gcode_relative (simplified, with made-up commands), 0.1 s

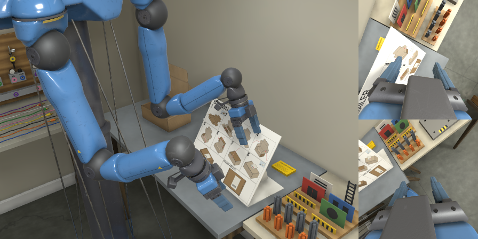R 540 -72 1094, 29 44 -85, 72 -69 -12, 63. L 445 277 1080, 36 -1 -93, -6 -100 -1, 84. Base. Camera 956 -770 1803, -54 68 -49, 80 60 -6

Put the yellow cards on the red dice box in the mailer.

T2 G91 G1 X10.9 Y19.1 Z9.7 A0.5 B-2.6 C-0.7 S84.4
